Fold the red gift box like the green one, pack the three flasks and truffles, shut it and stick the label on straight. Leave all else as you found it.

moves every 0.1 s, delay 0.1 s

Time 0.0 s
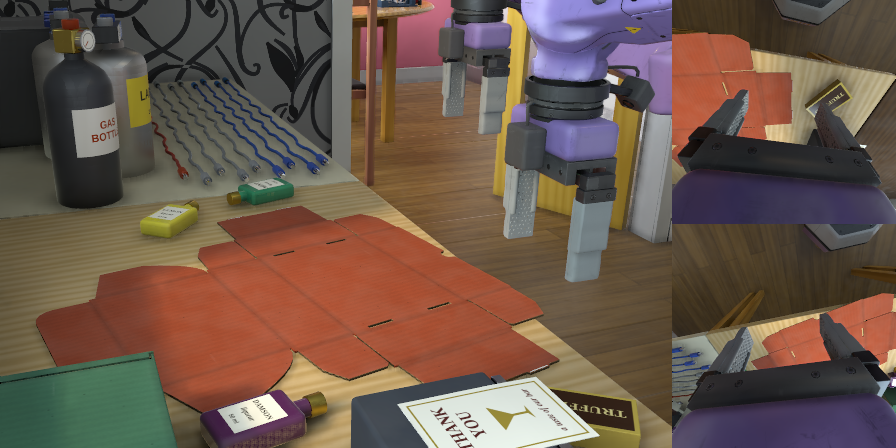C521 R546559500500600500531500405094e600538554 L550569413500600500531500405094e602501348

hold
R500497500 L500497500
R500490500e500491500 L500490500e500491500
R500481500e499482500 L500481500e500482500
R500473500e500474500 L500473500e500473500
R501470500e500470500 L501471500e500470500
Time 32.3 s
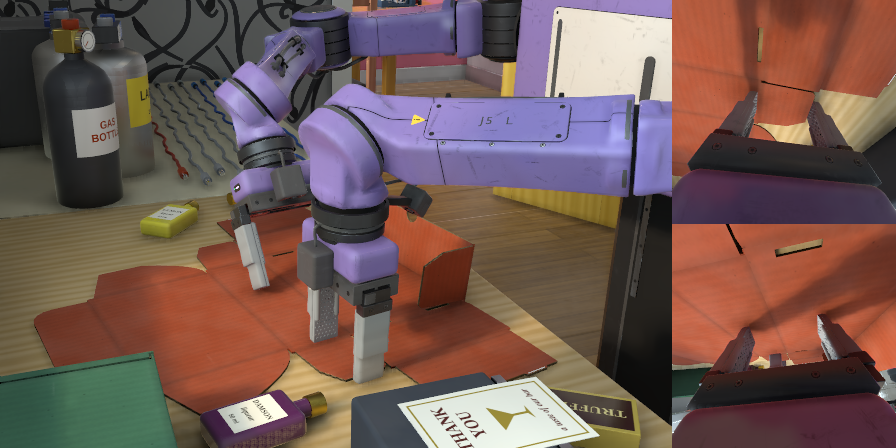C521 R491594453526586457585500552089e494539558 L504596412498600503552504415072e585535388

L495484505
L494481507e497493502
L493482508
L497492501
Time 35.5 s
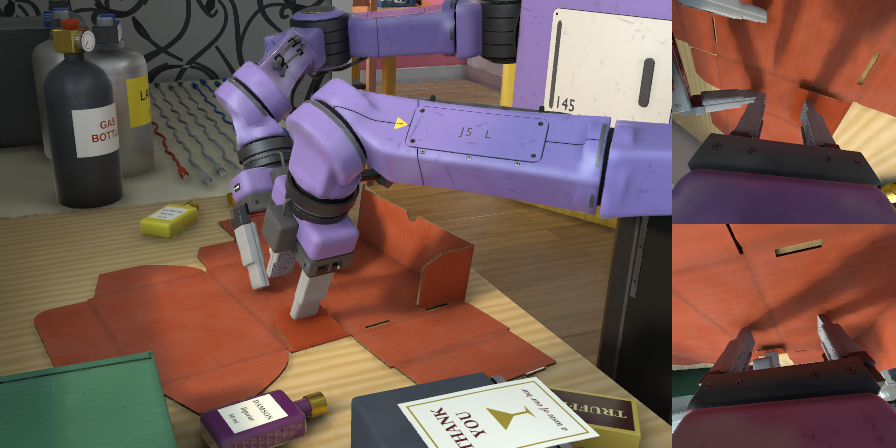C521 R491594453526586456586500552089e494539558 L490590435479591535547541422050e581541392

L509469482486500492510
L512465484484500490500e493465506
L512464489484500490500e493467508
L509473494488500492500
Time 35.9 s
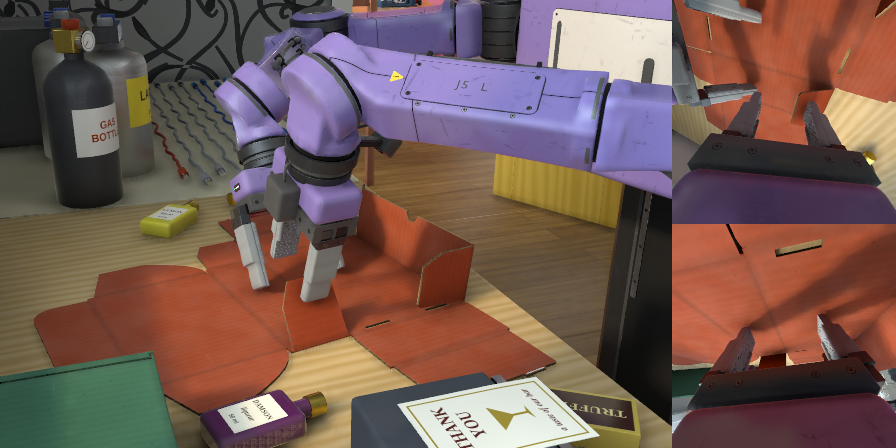C521 R491594453526586456586500552089e494540558 L493581431486596523550527418060e579531393

L505484497
hold
hold
hold
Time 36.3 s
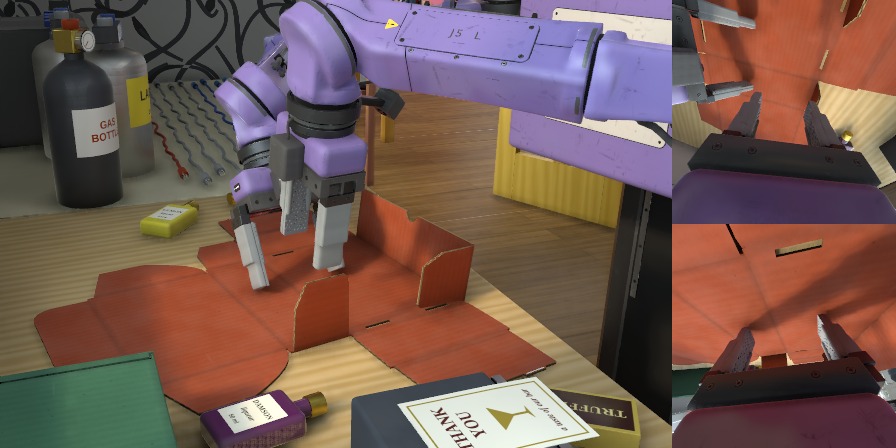C521 R491594453526586456586500552089e494539558 L495575430491598515551517416060e578528394

hold
hold
hold
L510507508495500501500
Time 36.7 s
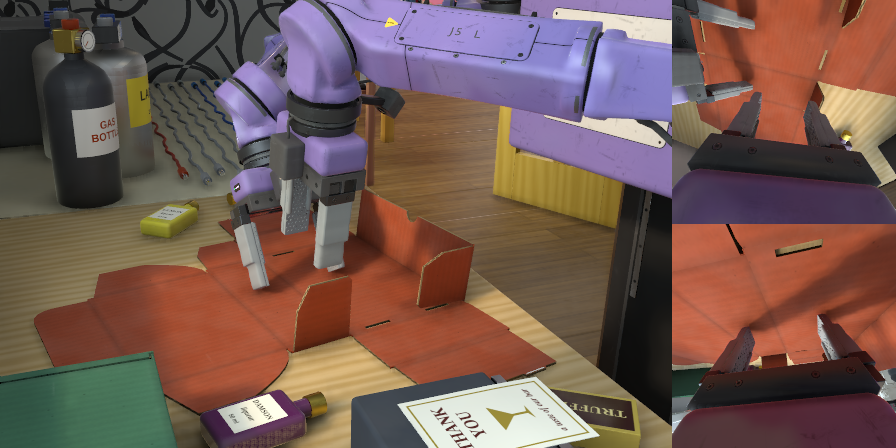C521 R491594453526586456586500552089e494539558 L495575430491599515551517416060e578528394

R502513500 L520513516489499503500
R501501499 L527521523484499505500
R501487501502501500500 L526527524483499507500e507497494
R498479515503506498500 L521533523483499509500e501501499
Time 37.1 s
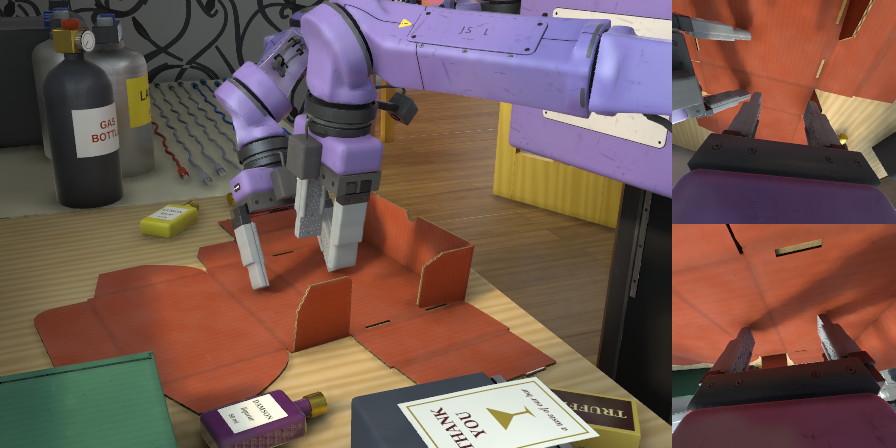C521 R491594453526586457586500552089e494539558 L500579435487599503551510415060e581525392

R494473531505511496460 L517536522485500510500e497506502
R491474547506515495460 L512537517489500508500e495509504
R491478552507515494460 L507536511e495515503
R493486540505511495480 L502535504
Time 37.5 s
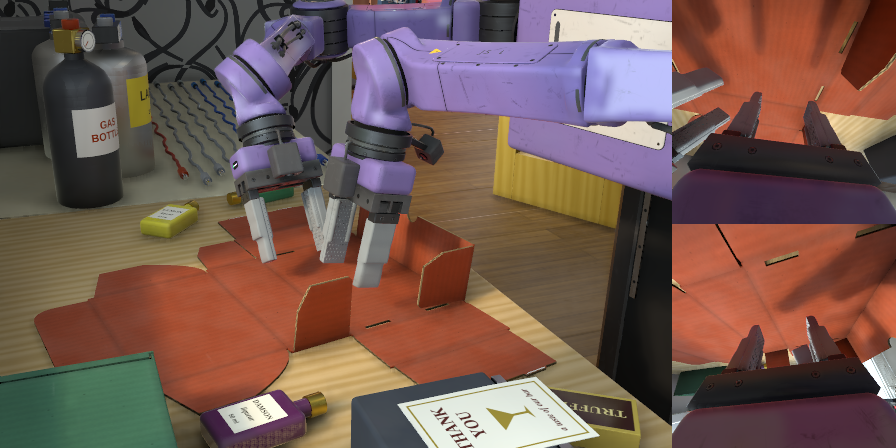C521 R489587462524587458591495542045e496534568 L505589441478597488551501414060e580528393

R495491523 L500531501
R499497509502503499500 L501522499
L501515499500500500500
hold
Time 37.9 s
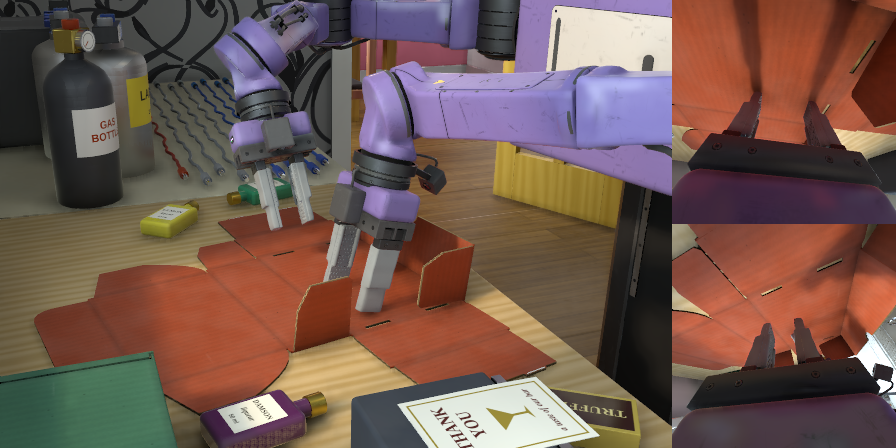C521 R488584470524588459593491535030e497531573 L506595442477596486551500414060e579530393

hold
hold
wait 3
R497502498
R496502498
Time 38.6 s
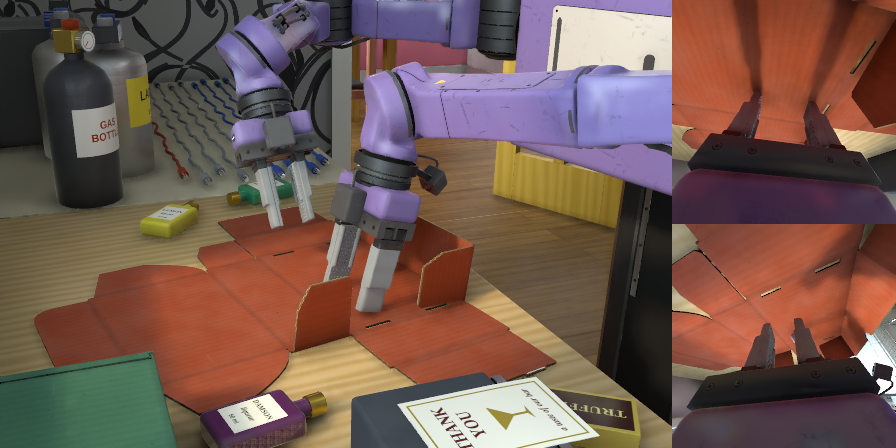C521 R488584470523588460594491534030e497531573 L506595442477596486551500414060e579530393

hold
hold
R498502499
hold
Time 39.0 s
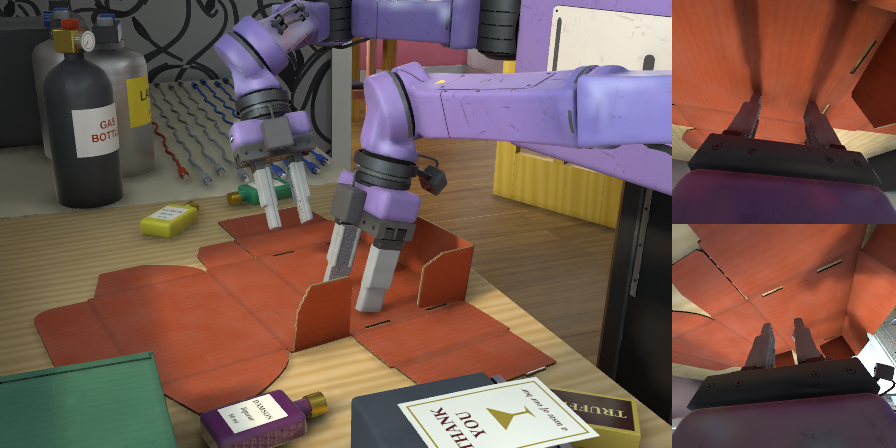C521 R487584470524588460594491534030e497532572 L506595442477596486551500414060e579530393

hold
R502494514502494503540
R505486528505489507540
R508478541506485511540e511490528
R512477546507484512526
R523482545508488511500
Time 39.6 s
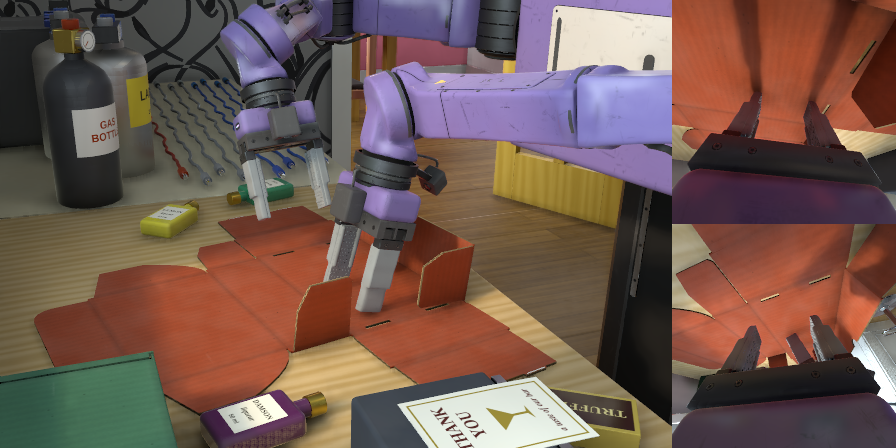C521 R490579480520592466589497545088e500529579 L506595442477596486551500414060e579530393

R536489543509492508500
R545499539510496506500
R544510536510498505500
R527526533510499505500
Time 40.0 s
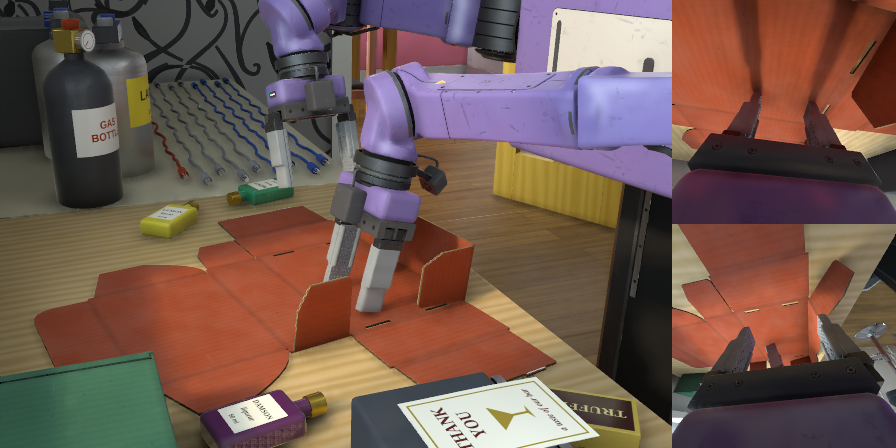C521 R500576491514596475586501551088e504527588 L506595442477596486551500414060e579530393

R505538528510500505500e507511513
R477536512508500503500e497510496
R456527495505501501500e489509484
R448516482503507500500
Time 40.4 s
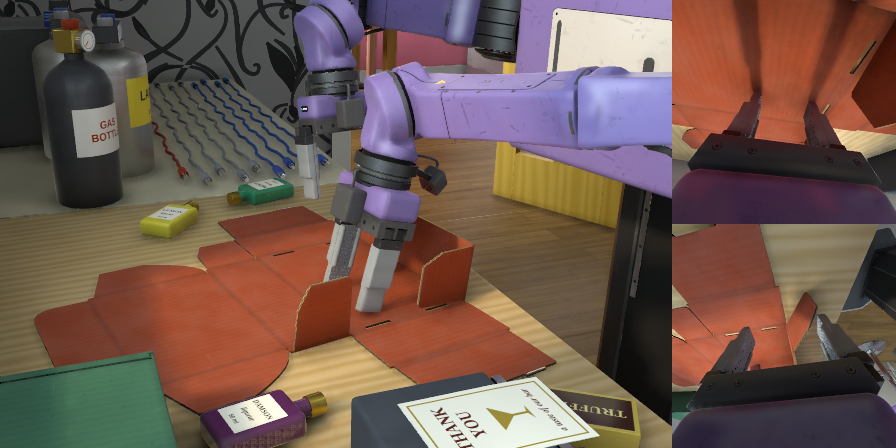C521 R501586499509598484586500551088e505529590 L506595442477596486551500414060e579530393

R450510475502513498500
R462507469502520497500
R473509462502524497500
R490507459502526497500
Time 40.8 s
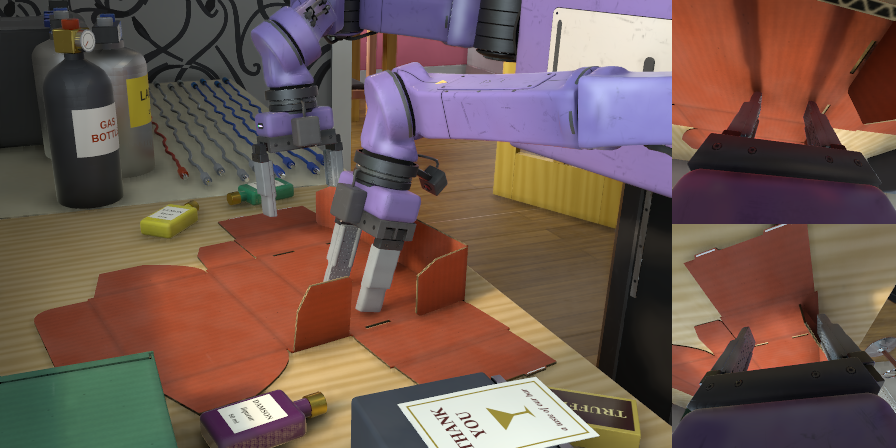C521 R488589492510598485592496540088e500529579 L506595442476596486551500414060e579530393

R507505460502526498500
R523507468502526497500e492496474
R533509478502526497500e496496486
R535510491502526496500e499498495
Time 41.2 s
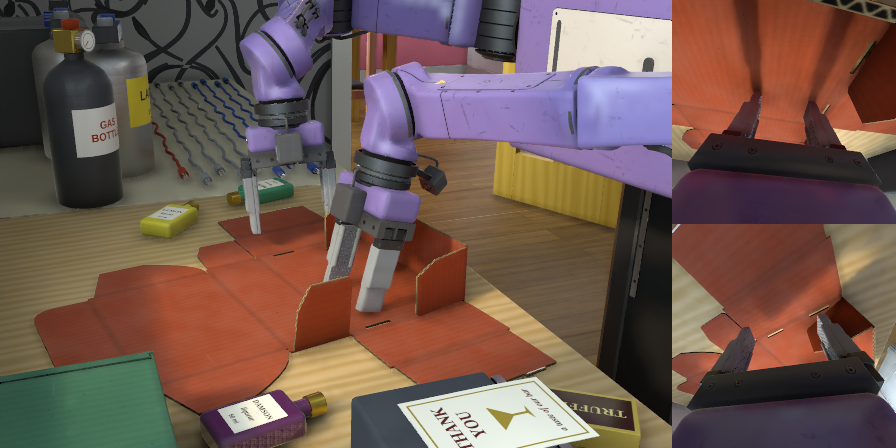C521 R490590480509598485599493513088e497527570 L506595442477596486551500414060e579530393

R530508500502525496500e501498502
R520506503502518497500
R508503503501512498500
R493498503501512497500
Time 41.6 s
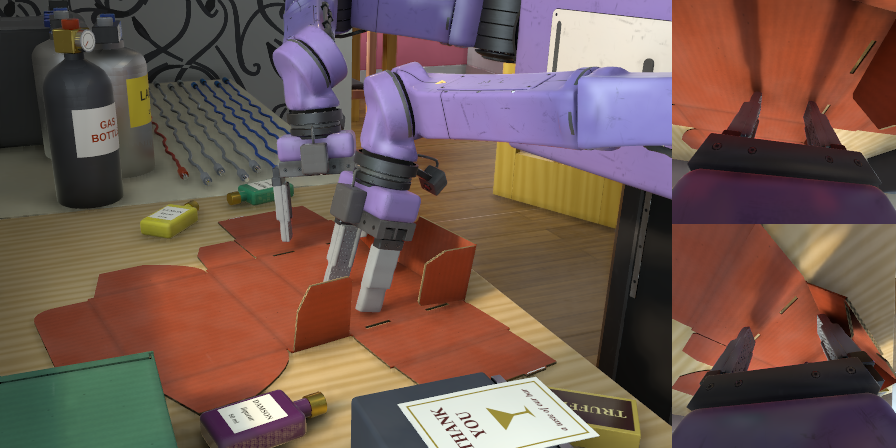C521 R499592480508599485599490489088e497527571 L506595442477596486551500414060e579530393

R479494505502516497482
R471493505503521497500
R469495505504523498500
R471498503505524499500
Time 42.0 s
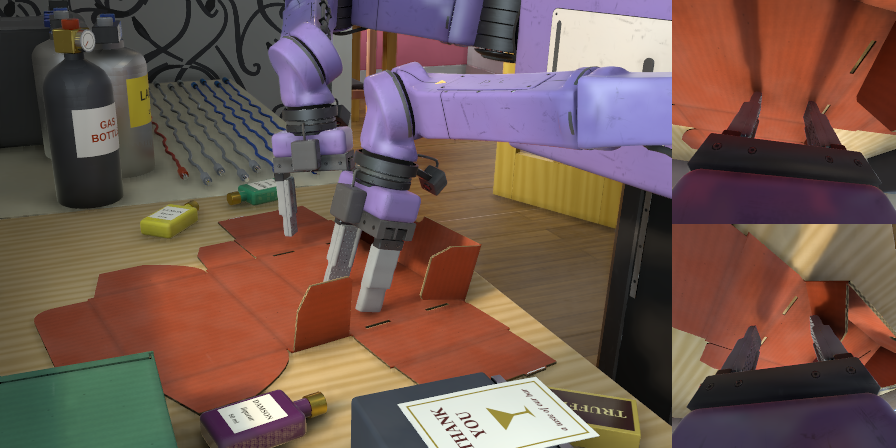C521 R494590481508599485595488472070e497525572 L506595442477596486551500414060e579530393

R471500503506523499500e499495494
R471501502506523499500e498496491
R471501501506523499500e498496491
R468502497505523500500e497496486
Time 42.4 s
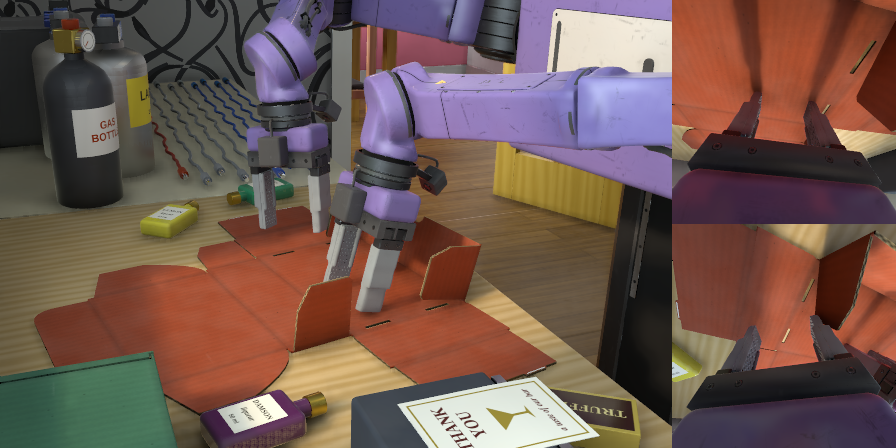C521 R486590482506599489585489449070e497523569 L506595442477596486551500414060e579530393

R466503492504523500500e496497481
R463505488504523500500e495499476
R462505486504524500500
R461505486504524500500
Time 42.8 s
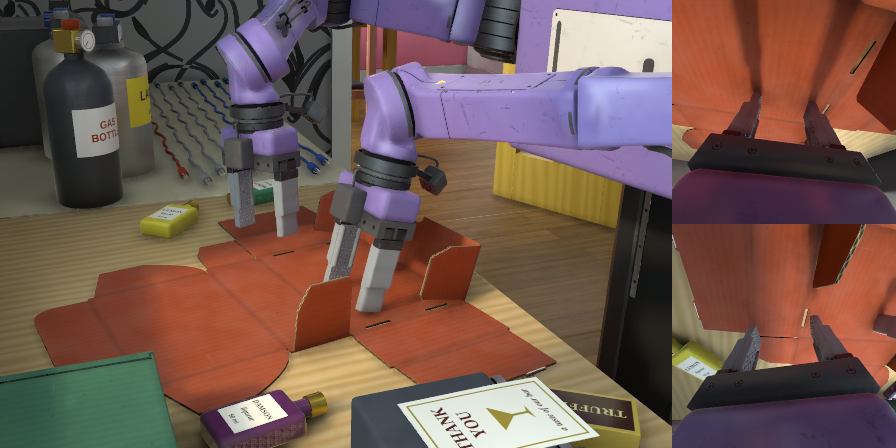C521 R476590481504600492570491429070e496522563 L506595442477596486551500414060e579530393

R464505487503523500500
R473504490502516500500
R483503494
hold
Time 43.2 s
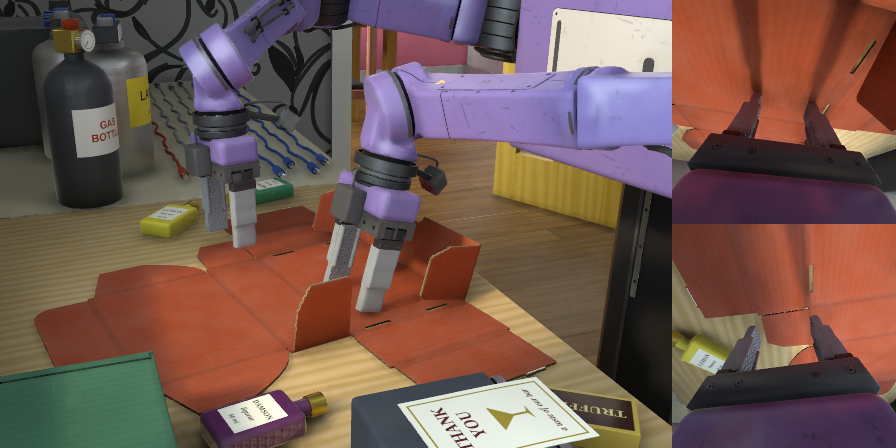C521 R466591477503600495553494415070e495522556 L506595442477596486551500414060e579530393

hold
R498502499500501500500
hold
hold
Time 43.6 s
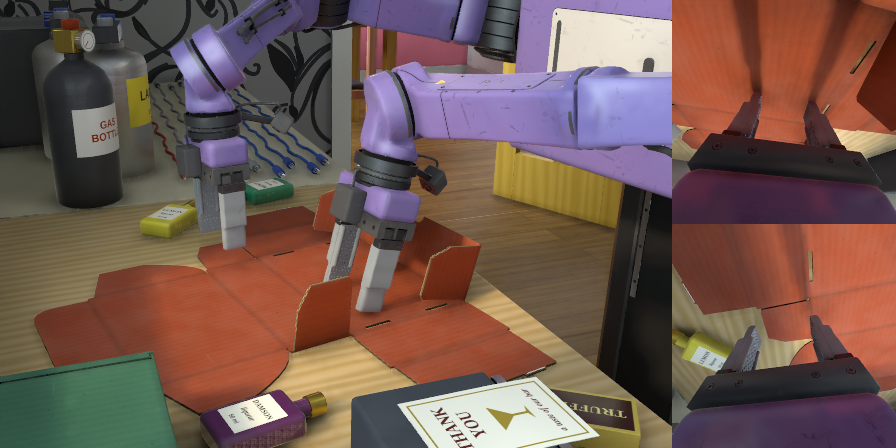C521 R465592477503600495551494414070e495522555 L506595442477596486551500414060e579530393

R499508499
R499514498
R499517498
R499516497
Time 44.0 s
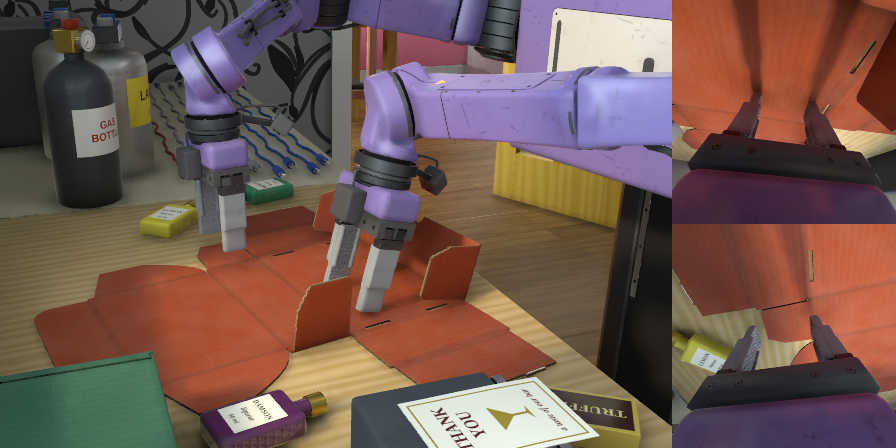C521 R465593477503600495551494414070e495523555 L506595442477596486551500414060e579530393

R502511493
R505507489e499504492
R505504488e499503491
R504502490e499503494
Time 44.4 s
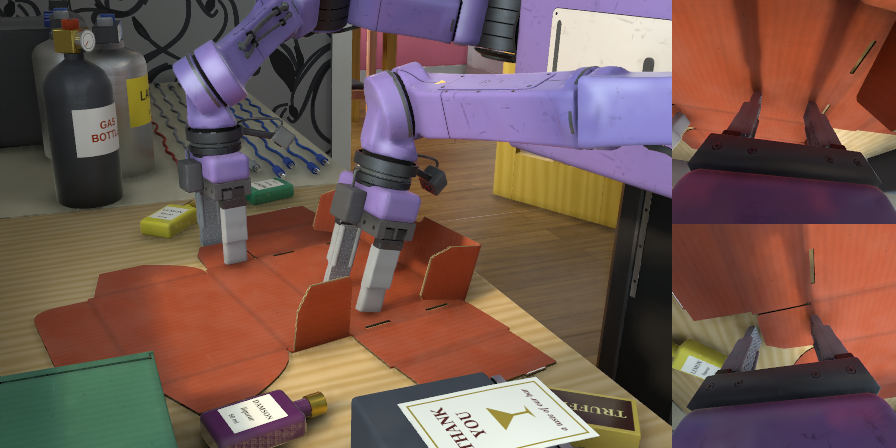C521 R466596475502600496551495414071e494524553 L506595442476596486551500414060e579530393

R502499493
R502494493499499499500
R503489493
R503484492 L500516500
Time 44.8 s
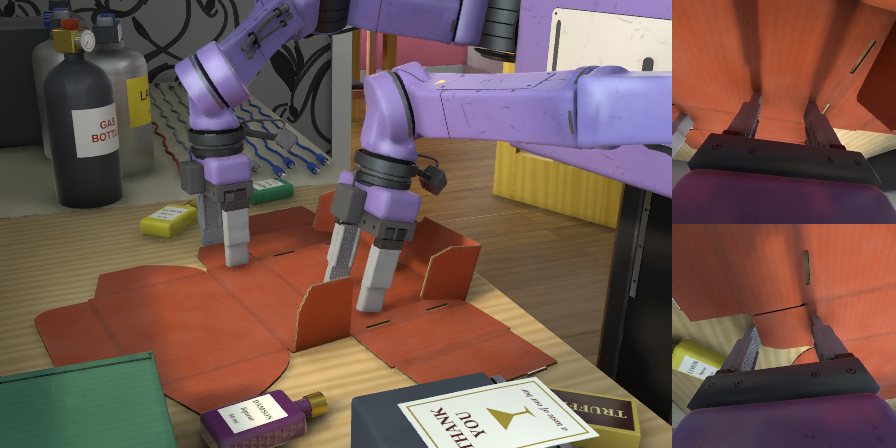C521 R466595475502600496551496414071e494523553 L506595442477596486552500414060e579530393

R504481490
R505482490
R500493497
R496508505
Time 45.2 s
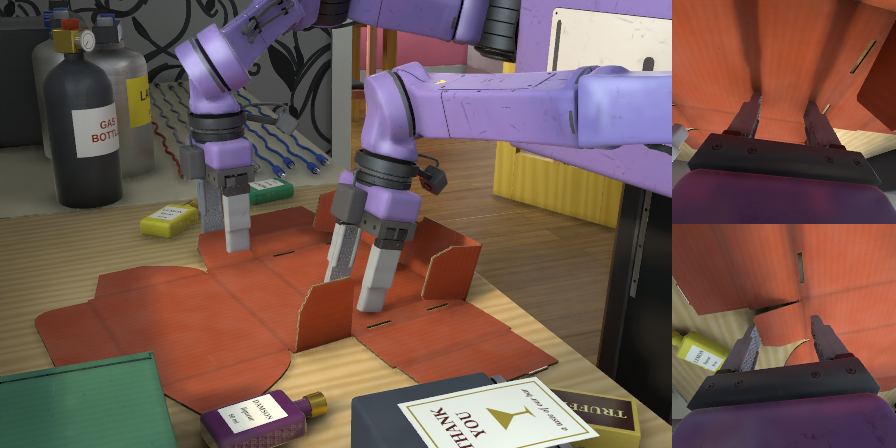C521 R466589473502600497551496414071e495520552 L506595442477596486552500414060e579530393

R493521509e498513509
R493527508
R496522503
R499514498
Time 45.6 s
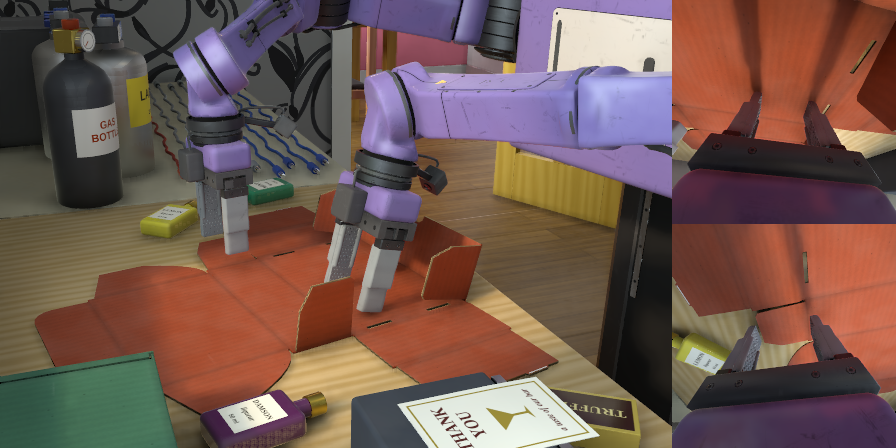C521 R465594476503600496552495415070e494523554 L506595442477596486552500414060e579530393

R501506495
R502501494
R502494493499500499500
R502487493498500499500
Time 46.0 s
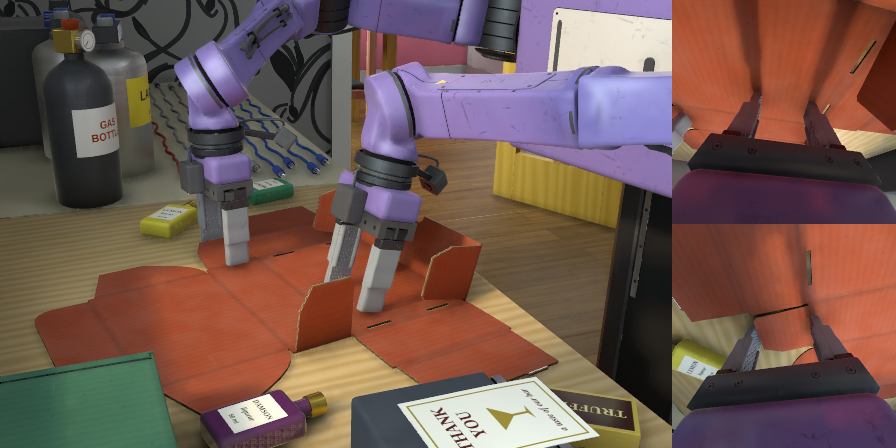C521 R466596475502600495552495414070e494524553 L506595442477596486552500414060e579530393

R503477490496500497500
R506471486494500496500
R509467480491500494500e501495503
R512468475488500493479
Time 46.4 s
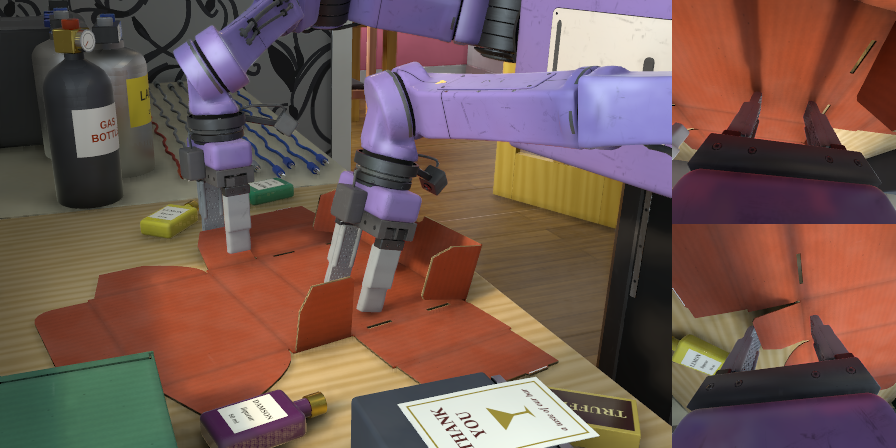C521 R467589473505600492551491415071e495521554 L506595442477596486552500414060e579530393

R514474472485500491500
R516483470483500490500
R516493469483500490500
R517500467484500490500
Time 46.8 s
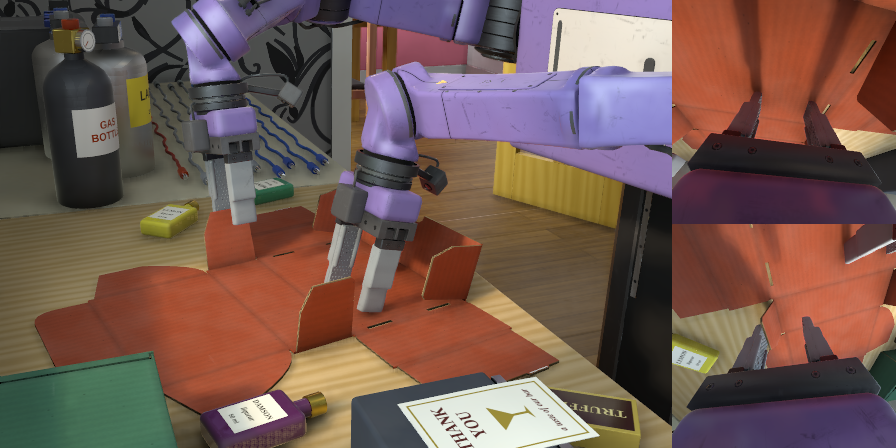C521 R472581465513597478550474417050e495521555 L506595442477596486552500414060e579530393

R517510466487500491500
R516518467489500493500e497518489
R513524472e498519490
R510526478
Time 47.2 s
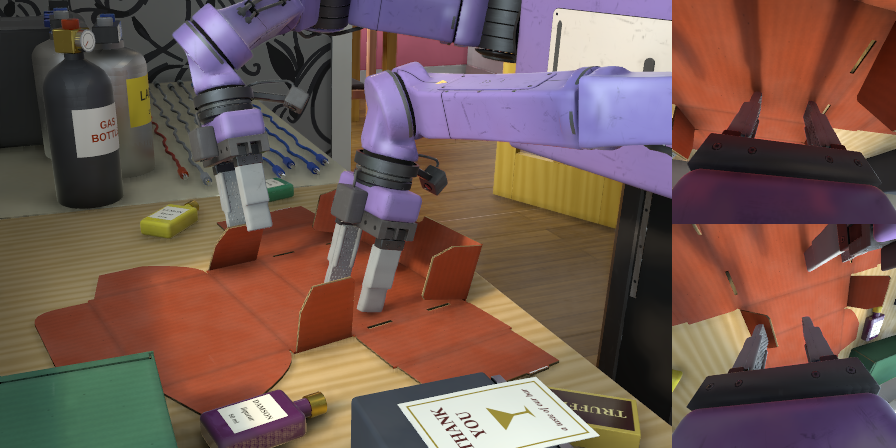C521 R477583455521591465547459422050e494526552 L506595442477596486552500414060e579530393

R507526485498500499500
R504524491
R501518495
R499510498501500499500
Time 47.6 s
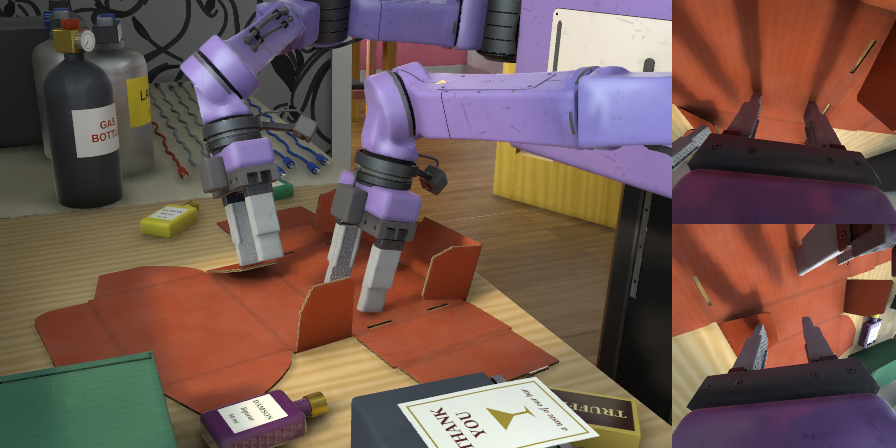C521 R480590451522590463547456423050e494530550 L506595442477596486552500414060e579530393

R496497502507498499500
R494487506515497498500
R490479513521496498500
R485475519524496499494
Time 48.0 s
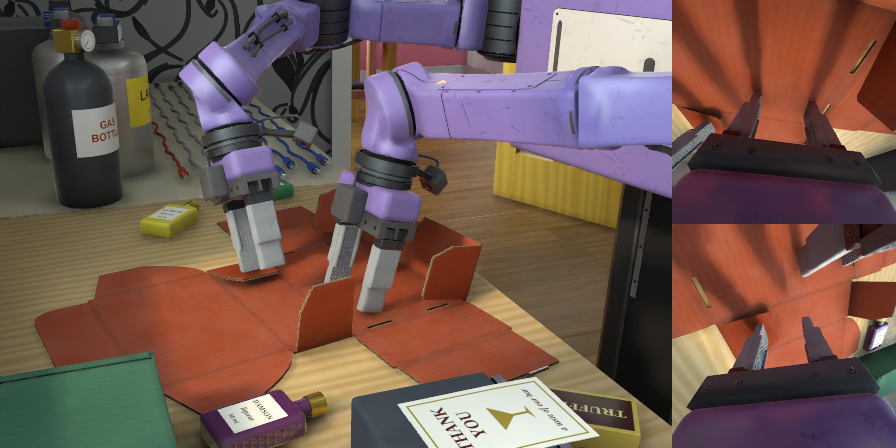C521 R480589452524592470548462421050e494526545 L506595442477596486552500414060e579530393

R479480527526496499500
R473489532527497499493e507488465
R466502531528497498500e510501456
R464512526526498497500
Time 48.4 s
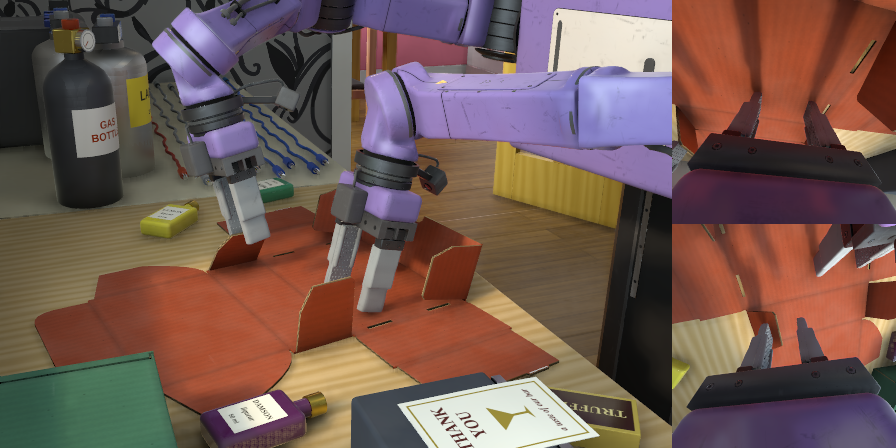C521 R473583461525597500550487415036e497521535 L506595442477596486552500414060e579530393

R471513516519499497500
R482510508512499498500
hold
hold
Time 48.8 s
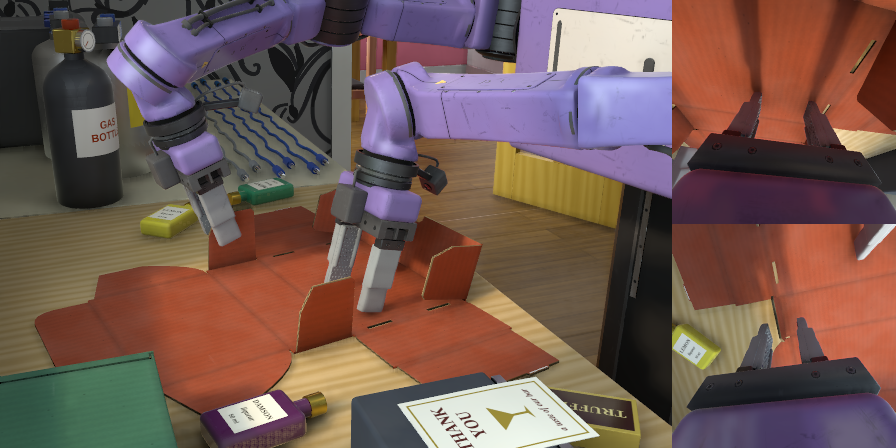C521 R466585465528595516551500414036e500525523 L506595442477596486552500414060e579530393

hold
hold
R498502498500500499480
R499502497501499498464
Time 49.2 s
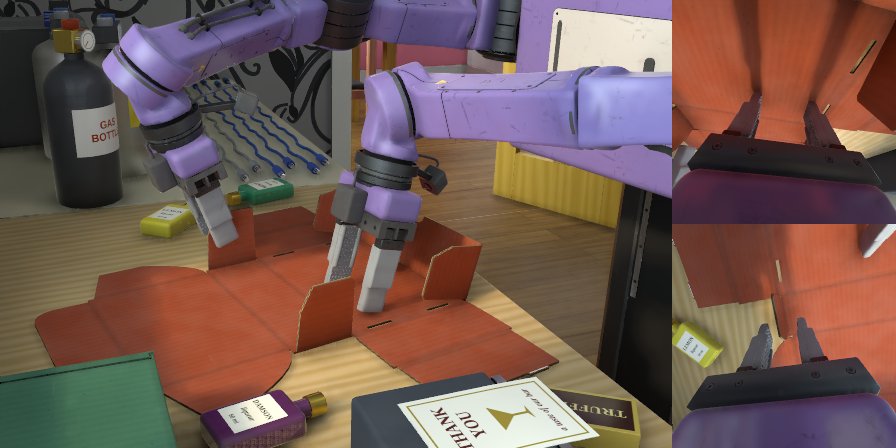C521 R466586465527595517552500414036e500525523 L506595442477596486552500414060e579530393

hold
hold
hold
hold
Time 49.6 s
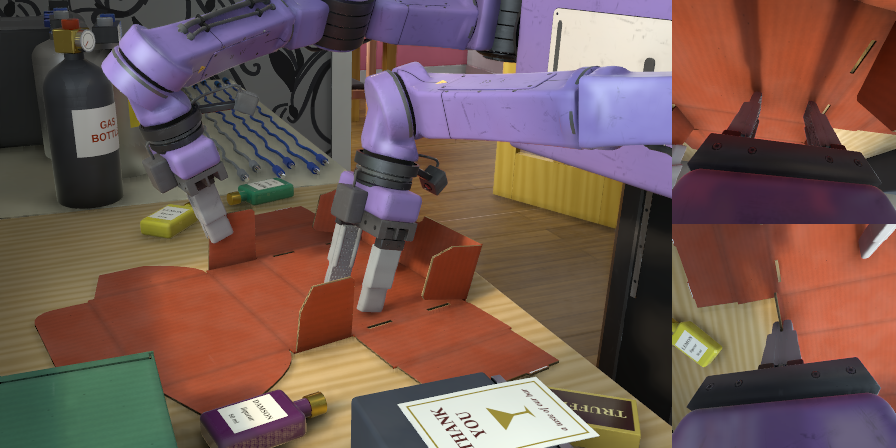C521 R466586465528594518552501415002e500526522 L506595442477596486552500414060e579530393

R498502499
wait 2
R503497502500500498506
R508492505
R515488509500500499500
R522485513499500500500
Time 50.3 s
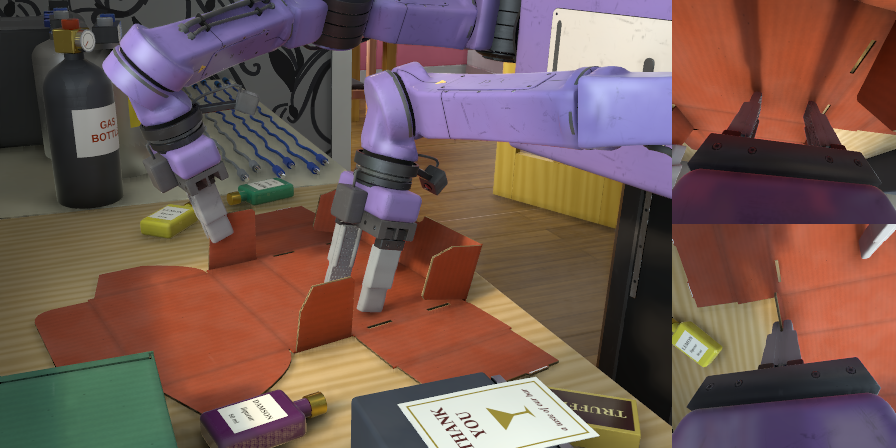C521 R467585465527595517552501415003e499523526 L506595442477596487551500414060e579530393

R525486514496499505506
R525490513493498510500e492481554
R523495511490498515500e494486558
R522498510488498518500
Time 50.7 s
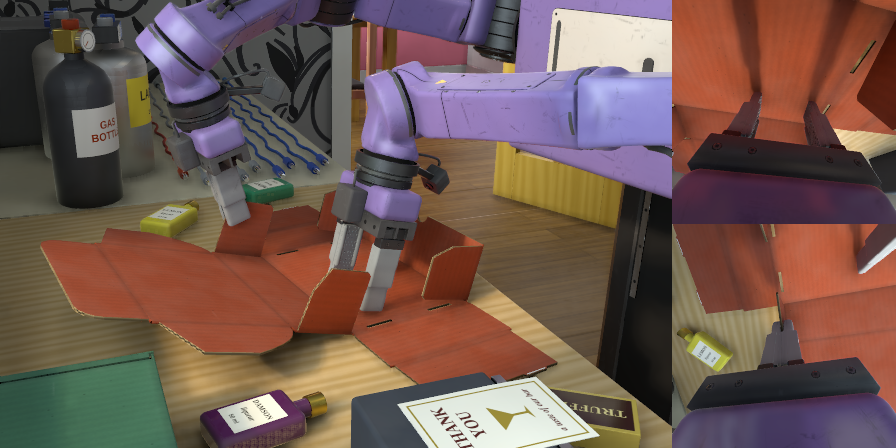C521 R472581470517598512551502414003e496517541 L506595443477597487549500413060e579530393

R520501508487498519500
R519504508487498519500
R519507507487498519500
R518509507487498519500e504502540
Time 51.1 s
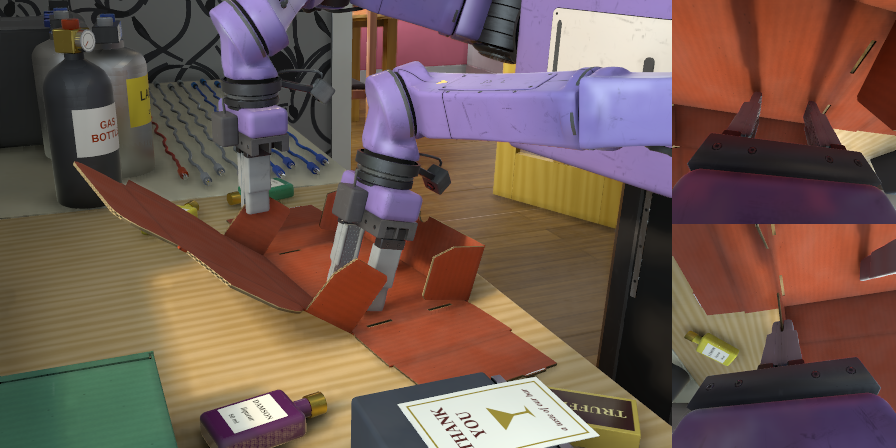C521 R477580473493600498551501414003e497514557 L506595443477597487549500413060e579531393

R518512507487498519500e504506537
R517514507488498518500e504509533
R516517507488498518500
R515519506488498518500
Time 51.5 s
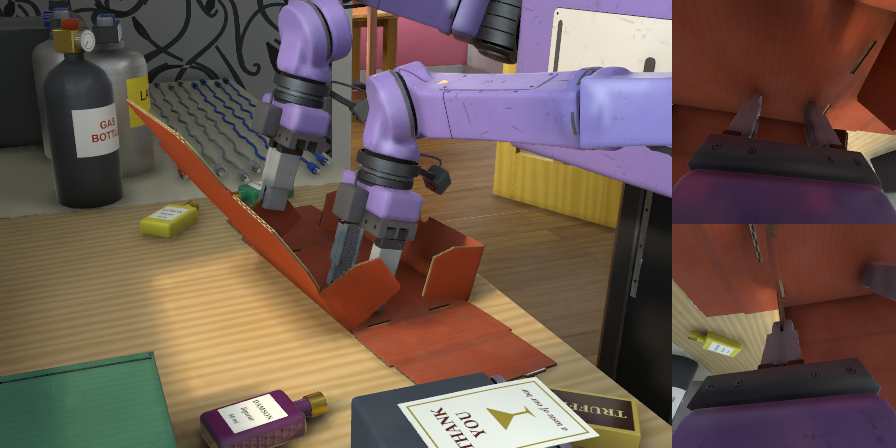C521 R482580475469594483551501414003e498515568 L506595443477596487549500413060e579531393

R513520505488498519500
R511521504489498518500
R507519502492498512500
hold
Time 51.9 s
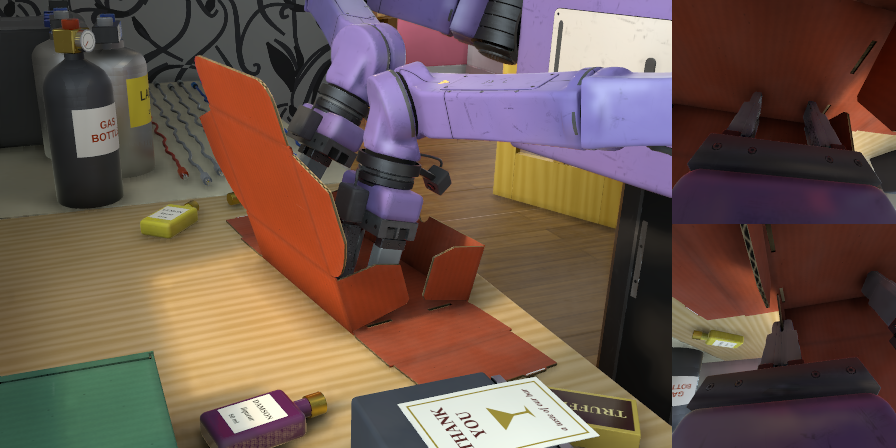C521 R486583478448580470550501414003e499518573 L506595443476596487549500413060e579531393

hold
hold
R499512497
hold
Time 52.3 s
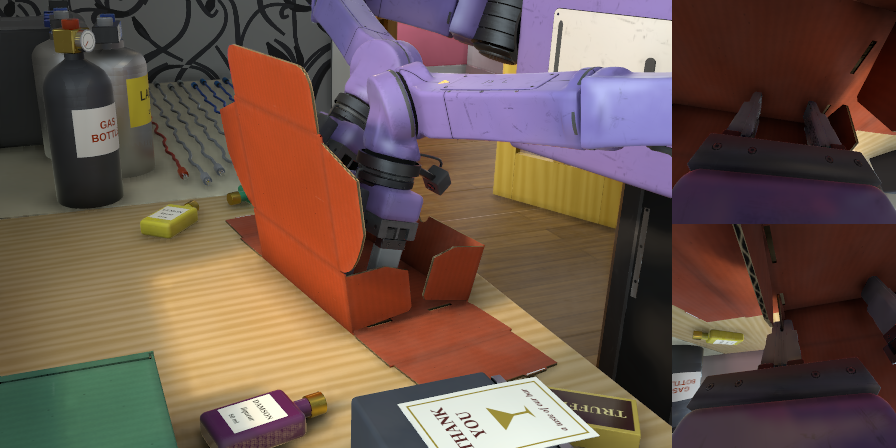C521 R487583478445577467551500414003e499518574 L506595443477596487549500413060e579531393

hold
R500514498499498502490
R501516499497498506500 L498513497
R501516499496498506500 L501500499
L506483501500498500500
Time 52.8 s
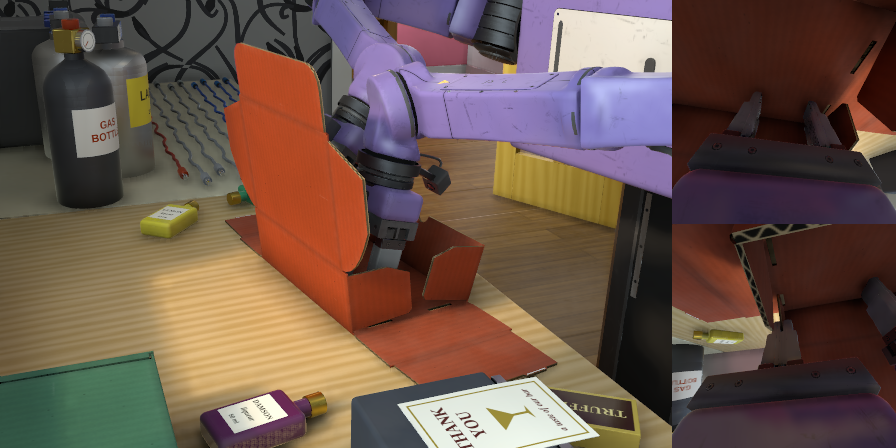C521 R487584478440572465551500414002e499520575 L506595443477596487550500413060e579531393

L515465501496499506500e512476491
R500512498502499497500e498505498 L523447500492500513468e520466487
R501511500 L531445498489500519500e527465483
L536452493488499522500e532466482
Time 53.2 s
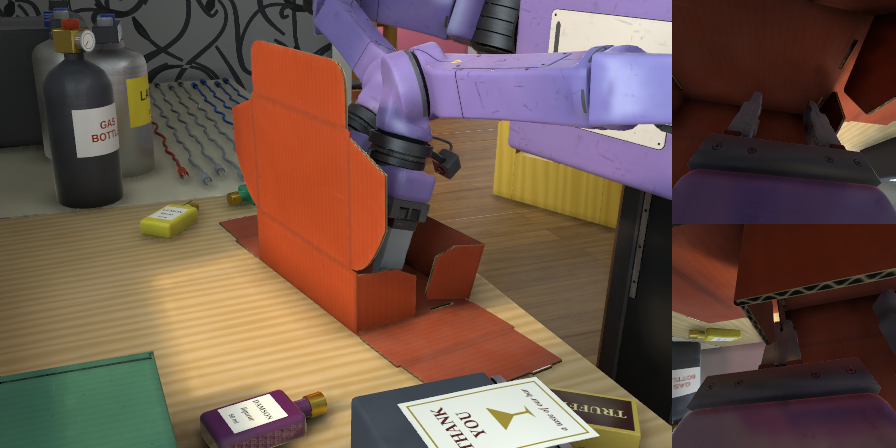C521 R487585478438569462552500415002e499521575 L511585443470594483550500414031e584522390

L540466486488497522500e535474481
L542481480488495522500e535482481
L531502477490495518500e527498483
L517517477493496514500
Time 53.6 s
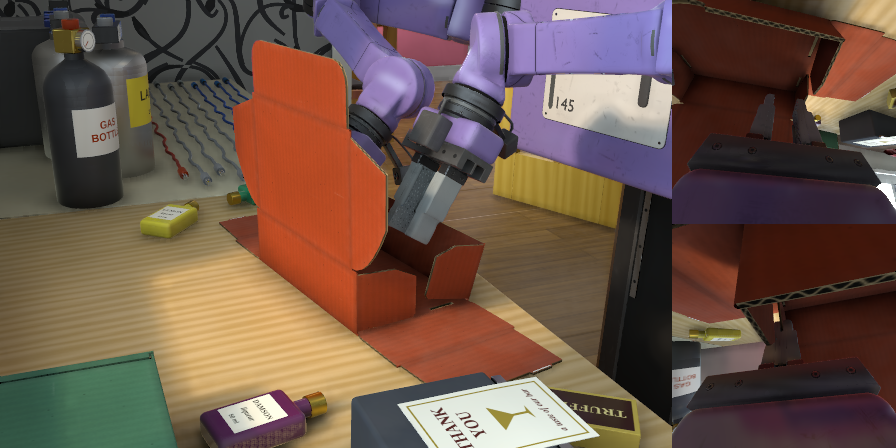C521 R487585478438568462552500414002e499522575 L523574439450581470553501415028e594516384

L506520483
L501515490
hold
hold
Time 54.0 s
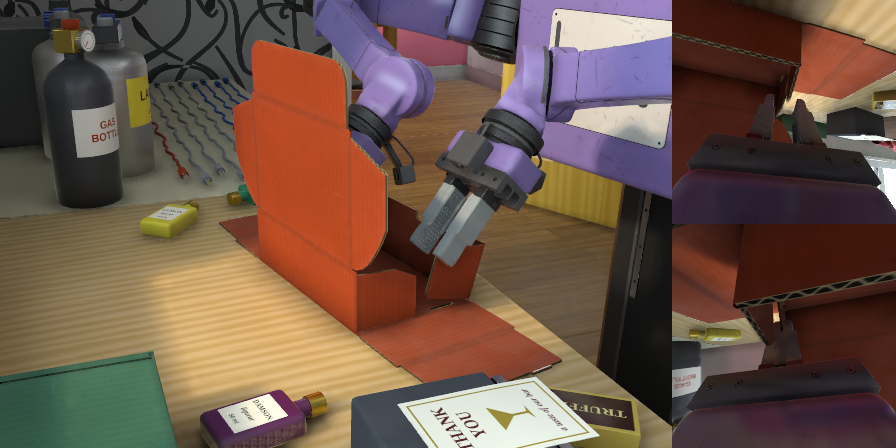C521 R487585478438569462552500414002e499522575 L526579434443575465555502416028e597519382

hold
hold
L499502499501498498486
L499503499501496497472
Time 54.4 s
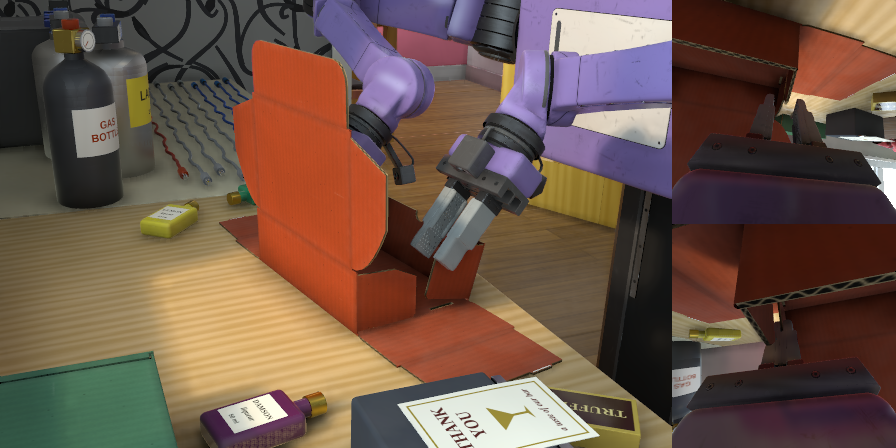C521 R487585478438568462552500414002e499522575 L526579434444575465555502417014e597519382

hold
L499503499502497497500
L496506497505499493500
L493510495508499487500
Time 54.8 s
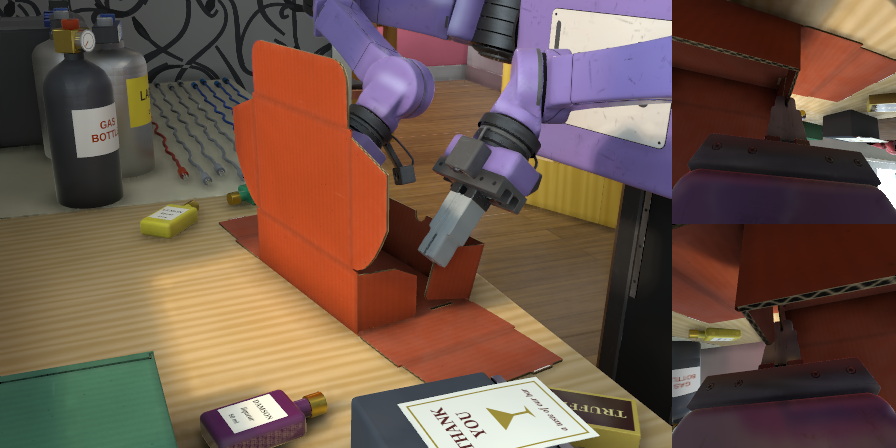C521 R487585478438568462552500415002e499522575 L526580434448577464558502419002e596518383

L490513494511500482500
L489515494511500481500e498509499
L491514495509501486500
L494513497
